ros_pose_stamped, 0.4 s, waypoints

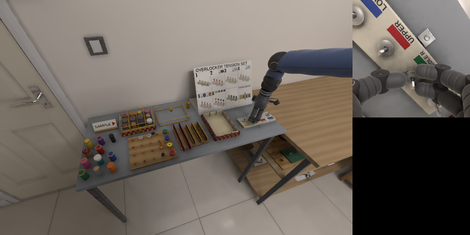R 830 -428 32, 0 1 -100, -92 39 0, 11, tips 0 -18 158, 15 15 159, -15 16 160. Base. Head 4 43. Camera 140 -1 660, 72 6 -69, 7 -100 0
pose: {position: {x: 0.8296, y: -0.4278, z: 0.0323}, orientation: {x: -0.552, y: 0.834, z: 0.001, w: 0.004}}
gripper: {position: 0.0108}
thumb: {thumb_x: 0.0000, thumb_y: -0.0179, thumb_z: 0.1578}
index: {index_x: 0.0152, index_y: 0.0145, index_z: 0.1590}
middle: {middle_x: -0.0152, middle_y: 0.0164, middle_z: 0.1605}
base: {forward: 0.0000, left: 0.0000, turn_left: 0.000}
head: {pan: 0.073, tilt: 0.755}

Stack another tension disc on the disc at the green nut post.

pose: {position: {x: 0.8292, y: -0.4283, z: 0.0322}, orientation: {x: -0.551, y: 0.834, z: 0.001, w: 0.003}}
gripper: {position: 0.0147}
thumb: {thumb_x: 0.0000, thumb_y: -0.0208, thumb_z: 0.1579}
index: {index_x: 0.0152, index_y: 0.0172, index_z: 0.1592}
middle: {middle_x: -0.0152, middle_y: 0.0185, middle_z: 0.1605}
head: {pan: 0.072, tilt: 0.754}
